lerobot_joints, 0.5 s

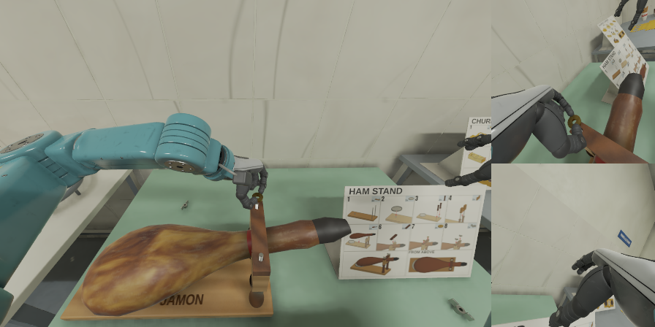R joints 40 19 17 123 18 -86 19, 566 -379 385, 63 11 -77, 74 -37 56, 90, tips 15 -6 124, 21 99 125, 4 99 125. L joints 93 44 -74 133 64 -76 81, 417 57 309, -8 -30 -95, -96 26 0, 10, tips 17 -29 107, 18 -64 108, 6 -44 65. Torso joints 305. Base. Head 14 37. Camera 153 21 614, 77 19 -60, 24 -97 0
{"right_j1.pos": 40.2, "right_j2.pos": 19.0, "right_j3.pos": 17.5, "right_j4.pos": 123.2, "right_j5.pos": 17.9, "right_j6.pos": -85.8, "right_j7.pos": 18.7, "right_grip.pos": 94, "right_thumb_x.pos": 15.1, "right_thumb_y.pos": -5.7, "right_thumb_z.pos": 124.2, "right_index_x.pos": 21.5, "right_index_y.pos": 98.9, "right_index_z.pos": 125.4, "right_middle_x.pos": 3.8, "right_middle_y.pos": 99.2, "right_middle_z.pos": 125.0, "left_j1.pos": 92.6, "left_j2.pos": 43.5, "left_j3.pos": -74.5, "left_j4.pos": 132.6, "left_j5.pos": 63.9, "left_j6.pos": -75.7, "left_j7.pos": 80.9, "left_grip.pos": 10, "left_thumb_x.pos": 17.4, "left_thumb_y.pos": -29.1, "left_thumb_z.pos": 106.6, "left_index_x.pos": 17.9, "left_index_y.pos": -63.8, "left_index_z.pos": 107.7, "left_middle_x.pos": 6.3, "left_middle_y.pos": -43.7, "left_middle_z.pos": 65.1, "t1.pos": 305.0, "forward.pos": 0.0, "left.pos": 0.0, "turn_left.pos": 0.0, "pan.pos": 14.0, "tilt.pos": 37.2}

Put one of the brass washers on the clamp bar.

{"right_j1.pos": 40.2, "right_j2.pos": 19.0, "right_j3.pos": 17.4, "right_j4.pos": 123.3, "right_j5.pos": 17.9, "right_j6.pos": -85.8, "right_j7.pos": 18.7, "right_grip.pos": 94, "right_thumb_x.pos": 15.1, "right_thumb_y.pos": -5.7, "right_thumb_z.pos": 124.2, "right_index_x.pos": 21.5, "right_index_y.pos": 99.0, "right_index_z.pos": 125.4, "right_middle_x.pos": 3.9, "right_middle_y.pos": 99.4, "right_middle_z.pos": 125.0, "left_j1.pos": 92.9, "left_j2.pos": 41.6, "left_j3.pos": -76.5, "left_j4.pos": 133.0, "left_j5.pos": 61.3, "left_j6.pos": -78.7, "left_j7.pos": 81.2, "left_grip.pos": 0, "left_thumb_x.pos": 17.2, "left_thumb_y.pos": -31.6, "left_thumb_z.pos": 105.0, "left_index_x.pos": 17.8, "left_index_y.pos": -59.2, "left_index_z.pos": 106.6, "left_middle_x.pos": 6.3, "left_middle_y.pos": -43.7, "left_middle_z.pos": 65.8, "t1.pos": 305.0, "forward.pos": 0.0, "left.pos": -0.1, "turn_left.pos": 0.0, "pan.pos": 13.8, "tilt.pos": 37.2}
